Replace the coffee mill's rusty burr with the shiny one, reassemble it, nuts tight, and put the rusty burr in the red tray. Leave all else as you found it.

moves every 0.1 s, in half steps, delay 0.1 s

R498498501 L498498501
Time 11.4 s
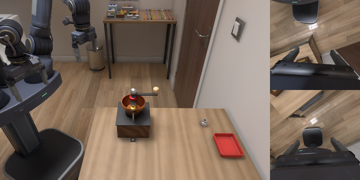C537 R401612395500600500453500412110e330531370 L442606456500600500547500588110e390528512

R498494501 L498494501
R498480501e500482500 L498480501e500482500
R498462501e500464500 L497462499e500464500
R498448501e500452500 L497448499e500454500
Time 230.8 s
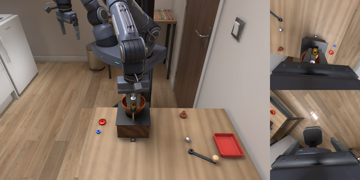C537 R413596494500600500421500561110e402515568 L498624388500600500401500489023e478537459

L501508502
hold
hold
L499500503500548500500
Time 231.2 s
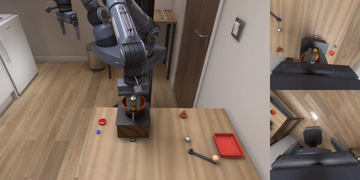C537 R413596494500600500421500561110e402515568 L498627388500600500401500489023e478538458

L499500503500596500500
L500500504500620500500e532482496
L502500503500620500500
L502500503502620499500
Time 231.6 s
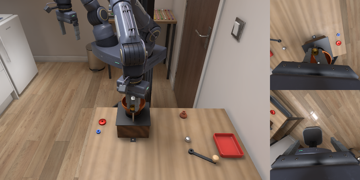C537 R413596494500600500421500561110e402515568 L497627388500600499415500552023e482535458

L502500503502624499500
L502500503500624500500
L502500503500624500500
L502500503500624500500
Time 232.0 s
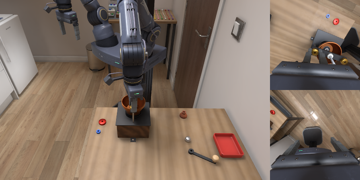C537 R413596494500600500421500561110e402515568 L497627388500600500485501599023e491531457

L502500503500622500500
L501500502502624499500
L501500502502622499500
L501500502500624500500
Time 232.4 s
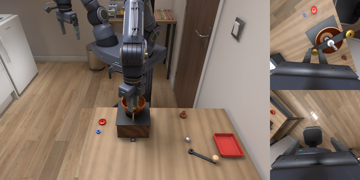C537 R413596494500600500421500561110e402515568 L497627388500600500567500575023e499529456

L501500502500624500500
L501500502500622500500
L501500502500622500500
L501500502500624500500
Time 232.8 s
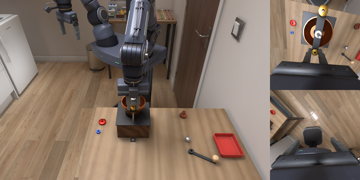C537 R413596494500600500421500561110e402515568 L497627388500600500600500496023e507528455

L501500502500622500500e523504492
L501500502500624500500
L501500502500624500500
L501500502500624500500
